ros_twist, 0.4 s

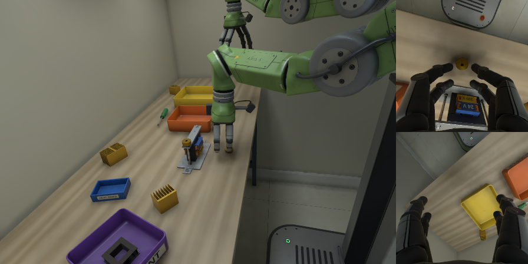R 408 -431 229, 0 0 -100, 55 84 0, 126, tips 18 -74 147, 18 74 147, -18 74 147, -18 -74 147. L 375 10 32, 6 2 -100, -24 97 1, 33, tips 19 24 147, 18 -25 146, -18 -24 147, -18 24 146. Base. Camera 212 621 435, 32 -81 -49, -95 -31 -11

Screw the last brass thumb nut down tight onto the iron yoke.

right_twist: {linear: {x: 0.000, y: 0.000, z: 0.000}, angular: {x: 0.00, y: 0.00, z: 0.00}}
right_gripper: {position: 0.126}
right_thumb: {thumb_x: 0.000, thumb_y: 0.000, thumb_z: 0.000}
right_index: {index_x: 0.000, index_y: 0.000, index_z: 0.000}
right_middle: {middle_x: 0.000, middle_y: 0.000, middle_z: 0.000}
right_ring: {ring_x: 0.000, ring_y: 0.000, ring_z: 0.000}
left_twist: {linear: {x: 0.000, y: 0.000, z: -0.032}, angular: {x: 0.00, y: 0.00, z: 0.00}}
left_gripper: {position: 0.006}
left_thumb: {thumb_x: 0.000, thumb_y: -0.024, thumb_z: -0.007}
left_index: {index_x: 0.000, index_y: 0.034, index_z: -0.009}
left_middle: {middle_x: 0.000, middle_y: 0.034, middle_z: -0.010}
left_ring: {ring_x: 0.000, ring_y: -0.033, ring_z: -0.010}
cmd_vel: {linear: {x: 0.000, y: 0.000}, angular: {z: 0.000}}
